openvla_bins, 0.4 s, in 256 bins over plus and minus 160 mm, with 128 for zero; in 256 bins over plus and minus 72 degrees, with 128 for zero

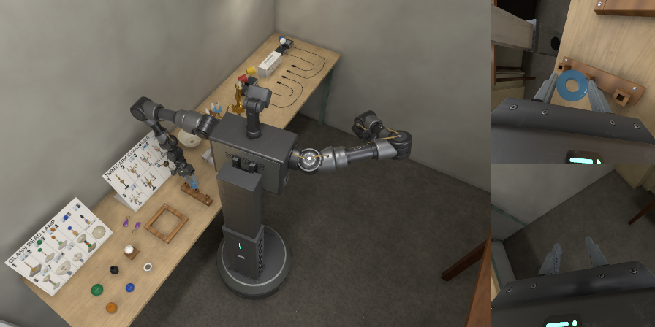R 689 -142 1845, 53 13 84, 60 64 -48, 46. L -303 119 1961, 46 83 30, -67 10 74, 57. Base. Camera 1752, -4 -59 -80

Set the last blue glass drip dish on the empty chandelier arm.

128 128 128 128 128 128 107 129 83 142 144 152 134 121 128 128 128
